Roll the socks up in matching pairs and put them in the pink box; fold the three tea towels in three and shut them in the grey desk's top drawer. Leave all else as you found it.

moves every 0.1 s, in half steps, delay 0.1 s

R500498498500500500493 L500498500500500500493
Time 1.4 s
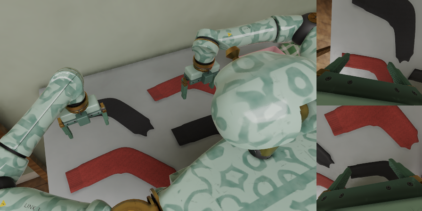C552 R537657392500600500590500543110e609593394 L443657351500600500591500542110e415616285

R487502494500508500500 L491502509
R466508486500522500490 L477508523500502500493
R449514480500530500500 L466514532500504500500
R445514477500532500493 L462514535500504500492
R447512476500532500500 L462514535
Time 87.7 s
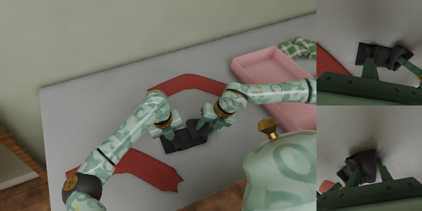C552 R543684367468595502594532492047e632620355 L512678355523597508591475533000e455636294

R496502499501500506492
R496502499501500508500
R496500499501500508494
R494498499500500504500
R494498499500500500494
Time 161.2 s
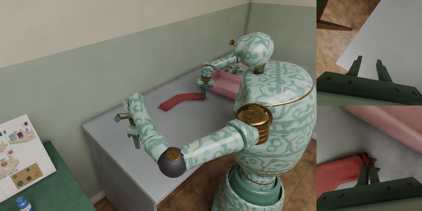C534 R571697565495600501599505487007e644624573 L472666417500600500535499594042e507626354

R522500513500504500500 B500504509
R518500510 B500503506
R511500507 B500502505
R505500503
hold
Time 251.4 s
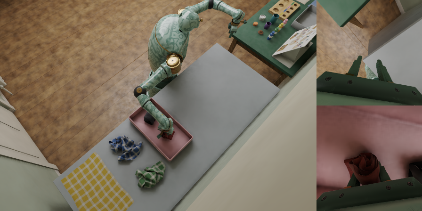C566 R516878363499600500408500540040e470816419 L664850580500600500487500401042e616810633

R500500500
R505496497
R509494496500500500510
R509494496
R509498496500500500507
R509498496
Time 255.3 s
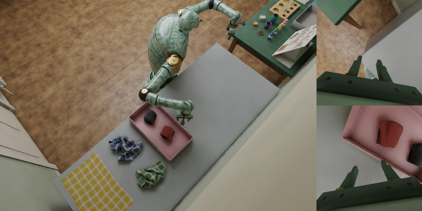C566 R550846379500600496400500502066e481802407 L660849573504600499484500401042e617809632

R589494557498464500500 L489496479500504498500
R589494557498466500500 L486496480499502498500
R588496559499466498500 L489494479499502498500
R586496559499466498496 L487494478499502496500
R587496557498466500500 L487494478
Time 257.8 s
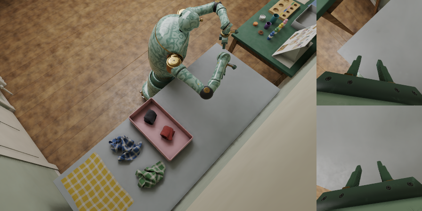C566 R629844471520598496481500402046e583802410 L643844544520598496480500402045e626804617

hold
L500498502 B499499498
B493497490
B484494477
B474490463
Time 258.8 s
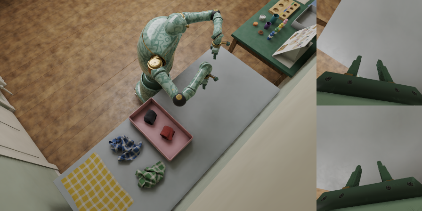C566 R583844443518598491457500410046e523802396 L615844510518598491456500410045e617804585

B443481422
B445481423
B449482428
B454484436
B460486445
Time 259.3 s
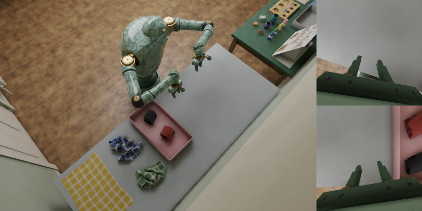C566 R528844427516598487435500424046e459802397 L577844483516598487434500425045e598804556

B468488456
B478491470
B489495484
B497497495
B500495500
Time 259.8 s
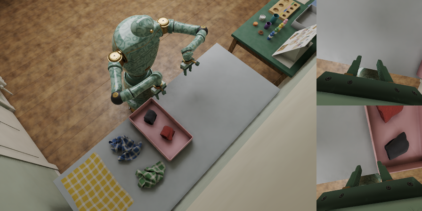C566 R507844425514598485428500431046e435802401 L562844476514598485427500432045e589804546

B500489501
B500482500
B500475500
B500470500
B500464501
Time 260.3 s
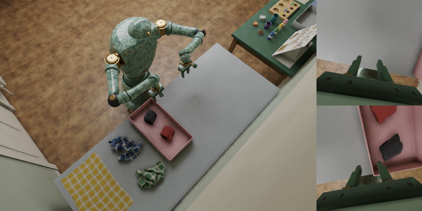C566 R501844419514598485428500431046e430802397 L556844471514598485427500432045e584804541

B500459500
B499454500
B499450500
B499445500
B499441500
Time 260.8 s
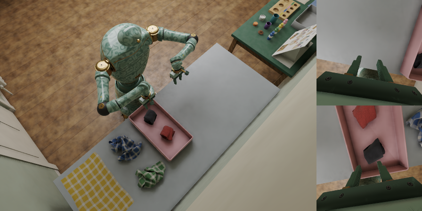C566 R482844401514598485428500431046e410802378 L537844453514598485427500432045e564804523

B499439500
B499436500
B499434500
B499433500
B499432500
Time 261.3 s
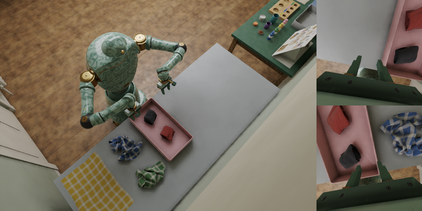C566 R458844379514598485428500431046e385802355 L512844430514598485427500432045e540804500

B499431500
B499432500
B499433499
B499434499
B499436500
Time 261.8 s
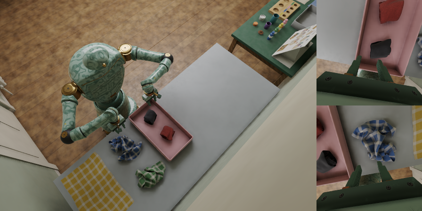C566 R434844357514598485428500431046e365802336 L489844409514598485427500432045e519804481

B499439500
B499442500
B499446500
B499450500
B499454500
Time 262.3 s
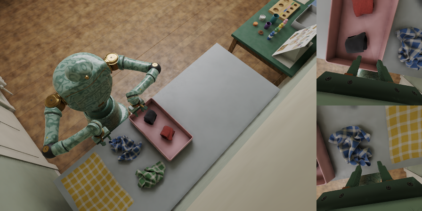C566 R412844336514598485428500431046e342802315 L466844388514598485427500432045e496804460

B499459500
B499465500
B500471500
B500477500
B500482500
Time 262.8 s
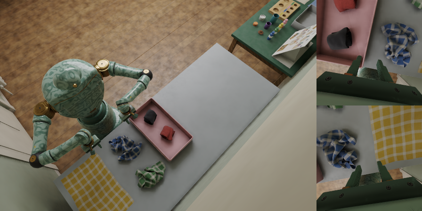C566 R398844323514598485428500431046e325802300 L452844375514598485427500432045e480804444

B500488500
hold
hold
hold
B499502500
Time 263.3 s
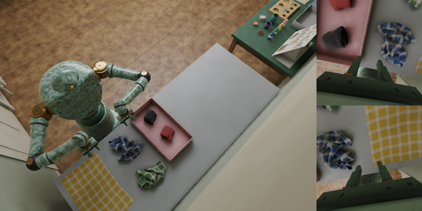C566 R396844321514598485428500431046e323802298 L450844373514598485427500432045e477804442

B495507500
B489516501
B482525502
B477532502
B473538502
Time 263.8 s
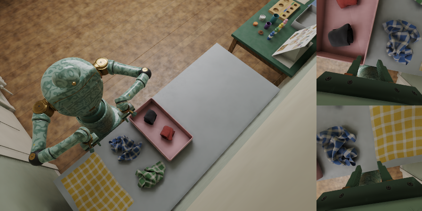C566 R398844333514598485428500431046e326802309 L452844384514598485427500431045e480804454

B471541502
B470543503
B470543503
B472540502
B475535502
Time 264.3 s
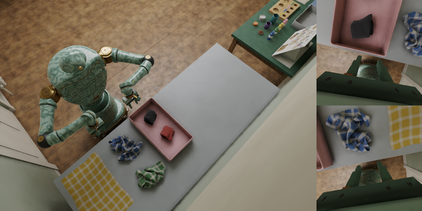C566 R404844357514598485429500430046e331802330 L457844409514598485428500431045e484804476

B480528502
B486520501
B492511500
hold
hold
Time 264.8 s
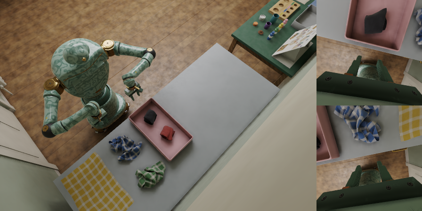C566 R406844370514598485429500430046e334802345 L460844422514598485428500431045e486804493

hold
hold
hold
hold
R471514491508510494497
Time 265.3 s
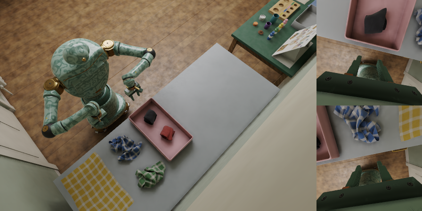C566 R406844370514598485429500430046e334802345 L460844422514598485428500430045e486804492

R442530484514522487496
R425538477516528483500
R427536478518526486500
R429536478518526486500
R429536478518526486497
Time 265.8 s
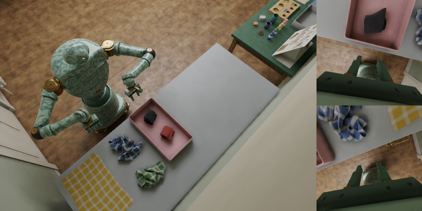C566 R392851365523597494418517446042e314810345 L460844422514598485428500431045e486804492

R428536476518528486500
R430536476518528484500
R430536476518526484500
R429534478516526485497
R430534476518526486500
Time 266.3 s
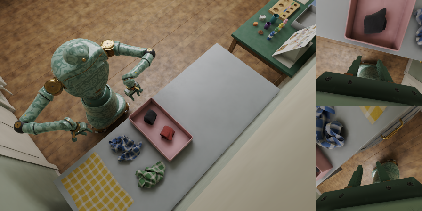C566 R373861358536593503411535471036e283811356 L460844422514598485428500431045e486804492

R433536477518526486500
R455542474515526483500
R479548476509526482500
R492552475506526483500
R494554476508526483500
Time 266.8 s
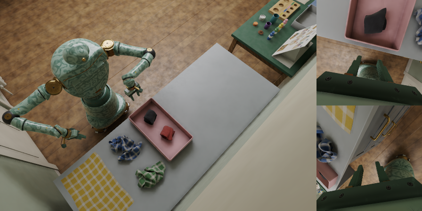C566 R362874351552586503414552500036e268802368 L460844422514598485428500430045e486804492

R492552475508526483500
R492552475506526483497
R492552475506526483500
R494552476508526483500
R492552475508526483500
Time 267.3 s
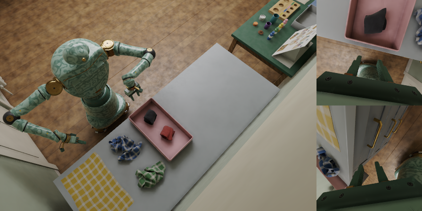C566 R360887345563578496424562521033e268803367 L460844422514598485428500431045e486804492

R492550475506526485500
R494532484502516490500
R497510495501506496500
hold
R500498500
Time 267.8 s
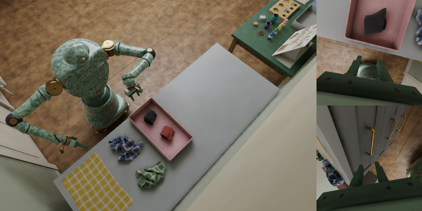C566 R359895341568572490434567534033e270807366 L460844422514598485428500431045e486804492

hold
hold
hold
Re508490492 Le500500498
Re511488490 Le502500500
R500500502e511486490 Le500500502
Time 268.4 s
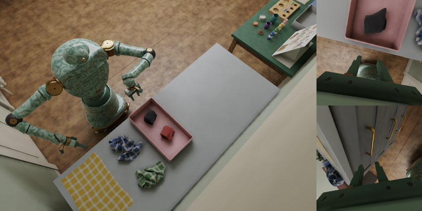C566 R359895341568572490434567534033e270807365 L460844422514598485428500431045e486804492

Re505496495
R501500502500498500500
Re514482487
Re518476484
Re523472481
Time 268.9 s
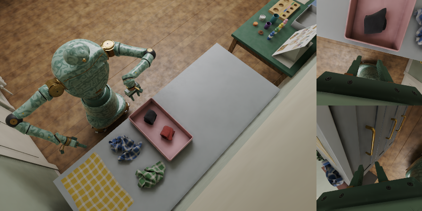C566 R359895341568573490434567534033e271806365 L460844422514598485428500431045e487805492

Re529468476
R502500500e531464473 Le500500502
Re534462471 Le500500502
R500502500e533464473 Le500500502
R500518494503508495500e514502487
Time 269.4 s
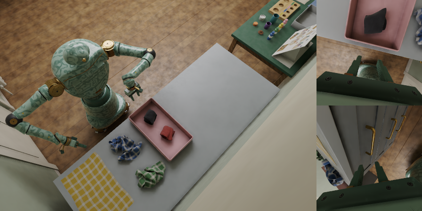C566 R359895341568572490434567534033e271805365 L460844422514598485428500431045e487805492

R501540486507518487500
R496556474509526482500e465616551
R487556470509528482500e454636579
R479538476505522489500
R492520492501510494500
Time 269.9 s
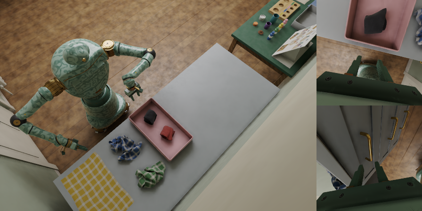C566 R358903337573566483446571546033e267822371 L460844422514598485428500430045e486804492

hold
hold
hold
hold
hold
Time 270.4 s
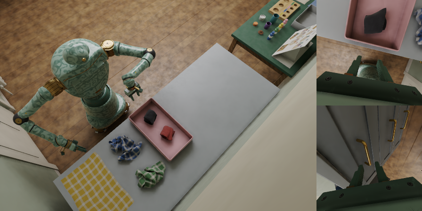C566 R357906336574565481450572549033e266827375 L460844422514598485428500431045e486804492

R501500502
hold
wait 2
R500500500
R502502499
R505506495
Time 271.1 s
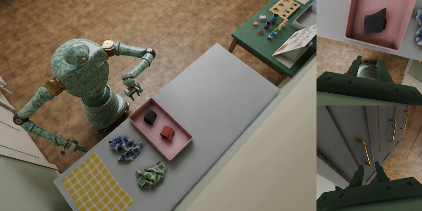C566 R357906336574565481450572549033e266827375 L460844422514598485428500431045e486804492

R507508496
R507506496
R507506496
R507506496
R507508498
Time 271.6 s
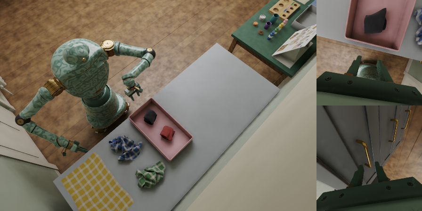C566 R360909335574565481450572549033e268831375 L460844422514598485428500431045e486804492

R507508496
R507506496
R507506496
R507508498
R507508496500500500497
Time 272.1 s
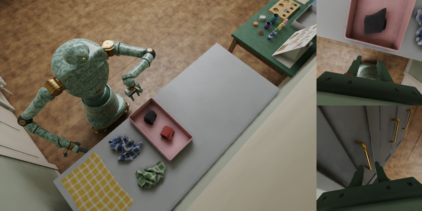C566 R362911334574565481450571549033e269835375 L460844422514598485428500431045e486804492

R505506495
R505506495
R507506496
R507508496
R507508496
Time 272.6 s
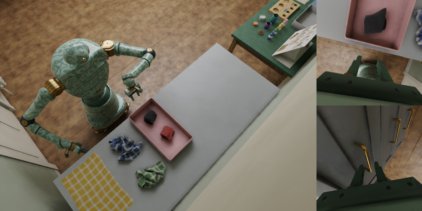C566 R364913332574565481450571549030e271838375 L460844422514598485428500430045e486804492

R507508498
R507506496
R507506496
R507506496
R507506496
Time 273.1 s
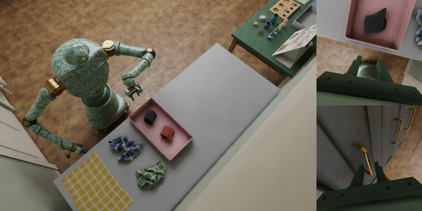C566 R366915331574565481450571549030e273841375 L460844422514598485428500430045e486804492

R507508496
hold
hold
hold
hold
R500500500500502500470
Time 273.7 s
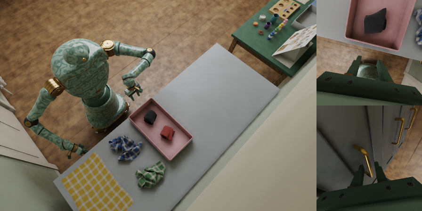C566 R367916330574565481450571549030e274843375 L460844422514598485428500431045e486804492

hold
hold
hold
hold
hold
R497498505
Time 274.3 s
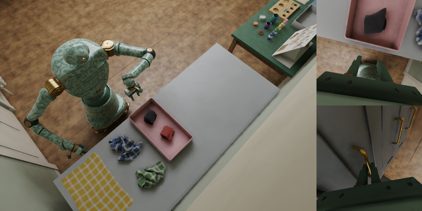C566 R367916330574564480451571551010e274843376 L460844422514598485428500431045e486804492

R488498514
R477498527
R463498540
R457498547
R457498549
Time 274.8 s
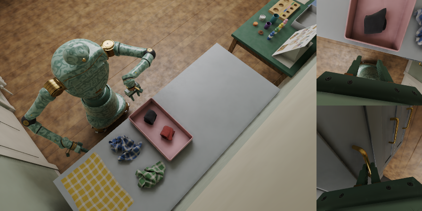C566 R362916335574564479452572550010e271840377 L460844422514598485428500430045e486804492

R459498550
R459498550
R459498550500496502500
R461500550
R461500548
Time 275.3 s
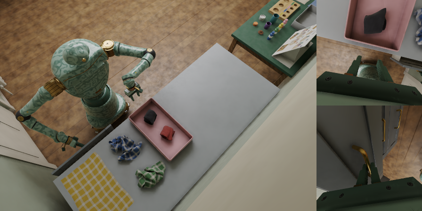C566 R352916346574564479452572550010e263835384 L460844422514598485428500431045e486804492

R461500550
R461500550
R460500552
R460500552500496502500
R460500552
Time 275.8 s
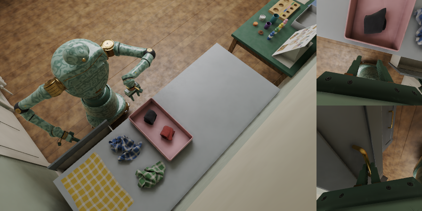C566 R341916356574564479452572550010e255835399 L460844422514598485428500431045e486805492

R460500552
R460500552
R460500552
R460500552
R460500552
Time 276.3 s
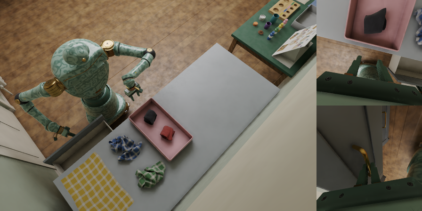C566 R331916367574564479452572550010e251835417 L460844422514598485428500430045e486805492

R460500552
R464500547
R469500542
R478500532
hold
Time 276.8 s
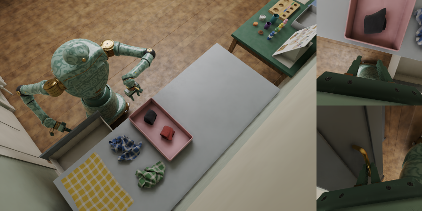C566 R322916377574564479452572550010e252834436 L460844422514598485428500431045e486804492

R497500512500496502500
hold
hold
hold
R500498502500500500500
hold
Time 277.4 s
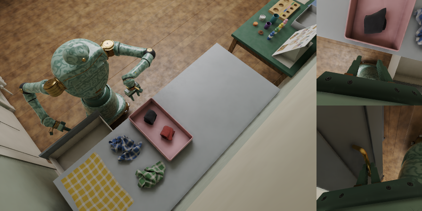C566 R321916378574564479452572550010e254836439 L460844422514598485428500431045e486804492

hold
hold
R500500500500500500500
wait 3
R500500500500500500522
hold
hold
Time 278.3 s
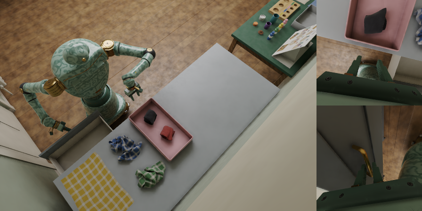C566 R321916378574563479453572550031e254836439 L460844422514598485428500431045e486805492

hold
R497498503497500503500
R490492508493504511500e500486525
R483484512487512517500e506480551
R477480511485518519500
R475480508483522518503
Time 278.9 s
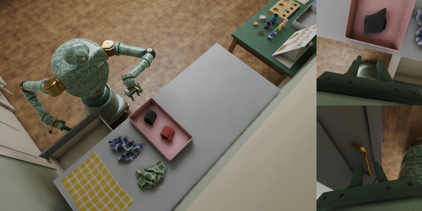C566 R320915379569567474449571549032e254834444 L460844422514598485428500430045e486804492

R476480504484522517500
R477474502486520515503
R478454497488512507500
R477438492492506500500e510468535
R476428488493502494500e521478548
